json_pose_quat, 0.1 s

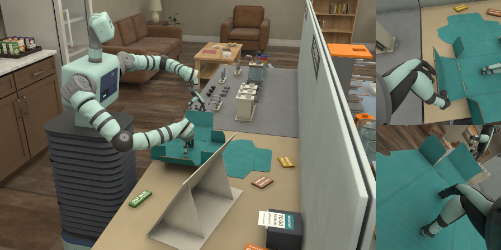R 505 -12 13, 1 3 -100, 1 100 4, 81, tips 13 -10 102, 18 89 104, 4 89 105. L 480 221 124, -27 -60 -75, -83 -26 50, 29, tips 13 -11 91, 13 -68 91, 5 -37 63. Base. Camera 909 -1549 878, -23 88 -41, 97 25 -1
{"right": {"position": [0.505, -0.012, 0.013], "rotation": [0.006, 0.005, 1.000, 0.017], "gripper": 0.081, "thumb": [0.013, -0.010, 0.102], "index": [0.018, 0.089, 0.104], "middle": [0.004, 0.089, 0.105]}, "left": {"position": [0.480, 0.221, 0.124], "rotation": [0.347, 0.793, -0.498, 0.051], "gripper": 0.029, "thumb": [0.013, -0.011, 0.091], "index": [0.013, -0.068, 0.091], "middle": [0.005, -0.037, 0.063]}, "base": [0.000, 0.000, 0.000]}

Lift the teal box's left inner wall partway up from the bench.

{"right": {"position": [0.505, -0.018, -0.004], "rotation": [-0.001, 0.006, 1.000, -0.003], "gripper": 0.071, "thumb": [0.012, -0.005, 0.103], "index": [0.017, 0.088, 0.104], "middle": [0.005, 0.064, 0.106]}, "left": {"position": [0.483, 0.173, 0.149], "rotation": [0.311, 0.806, -0.503, 0.025]}}
